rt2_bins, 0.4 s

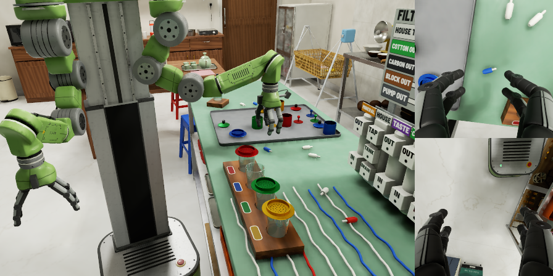R 358 -286 58, 0 0 -100, 0 100 0, 126, tips 18 -74 147, 18 74 147, -18 74 147, -18 -74 147. L 234 517 100, 1 -1 -100, 99 -10 1, 73, tips 19 44 146, 18 -44 147, -18 -44 146, -18 44 146. Base. Camera 1167 -124 579, -84 34 -42, 39 92 -4

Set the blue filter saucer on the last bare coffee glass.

0 128 128 128 128 128 128 0 128 128 128 128 128 128 128 128 128 128 128 128 55 119 115 128 128 179 107 128 128 128 128 128 128 128 128 128 128 128 128 128 128 128
